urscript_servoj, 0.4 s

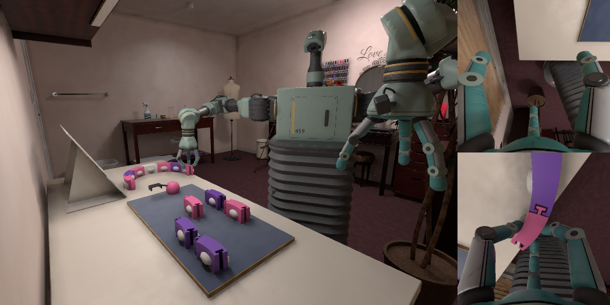R joints 86 136 -98 126 -122 91 -7, 76 -575 43, 5 -2 -100, -87 49 -5, 28, tips 0 -28 146, 16 10 144, -15 11 144. L joints 110 27 -97 81 -111 116 -75, 547 144 232, 0 0 -100, 0 -100 0, 142, tips 0 82 147, 71 -41 147, -71 -41 147. Torso joints 257. Base. Camera 1026 7 356, -91 -35 -22, -35 94 -2
servoj([1.4962, 2.3713, -1.7158, 2.1935, -2.1213, 1.5833, -0.1292]) # right
rq_move(205) # right
set_thumb([0.000, -0.028, 0.146]) # right
set_index([0.016, 0.010, 0.144]) # right
set_middle([-0.015, 0.011, 0.144]) # right
servoj([1.9283, 0.4638, -1.6968, 1.4190, -1.9411, 2.0331, -1.3017]) # left
rq_move(0) # left
set_thumb([0.000, 0.082, 0.147]) # left
set_index([0.071, -0.041, 0.147]) # left
set_middle([-0.071, -0.041, 0.147]) # left
set_torso([0.257])
set_base([0.000, 0.000, 0.0000])

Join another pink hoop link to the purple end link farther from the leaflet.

servoj([1.4947, 2.3734, -1.7139, 2.1934, -2.1200, 1.5817, -0.1304]) # right
rq_move(195) # right
set_thumb([0.000, -0.032, 0.147]) # right
set_index([0.019, 0.012, 0.144]) # right
set_middle([-0.019, 0.012, 0.144]) # right
